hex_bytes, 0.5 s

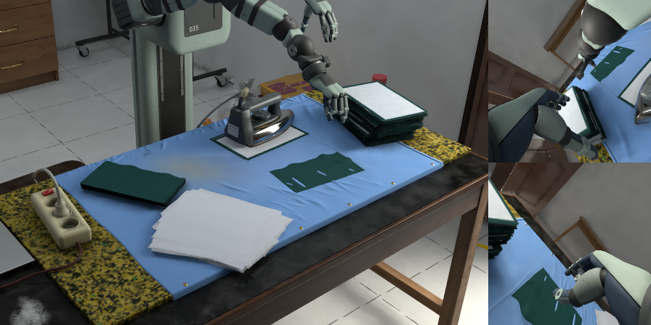R 255 775 1588, 14 98 -17, 61 -22 -76, 18, tips 13 18 105, 13 60 106, 5 37 62, -8 34 56. L 215 641 1848, 0 100 0, -63 0 77, 81, tips 13 10 103, 18 -89 104, 3 -89 105, -11 -90 102. Camera 892, 1 50 87, 100 -2 0

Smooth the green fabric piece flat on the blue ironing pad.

7DB79367F8008007FFC4F8008008008008008008008008008008008008007FD8028008007FF000800800800800800800800800800800800800
